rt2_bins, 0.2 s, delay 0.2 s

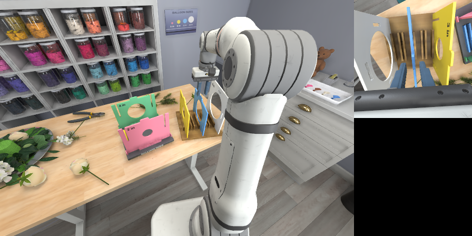R 546 -77 221, 0 0 -100, 1 100 0, 26. Camera 5 137 580, 72 -12 -69, -16 -99 0

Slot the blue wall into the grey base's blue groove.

0 128 128 116 128 128 128 195
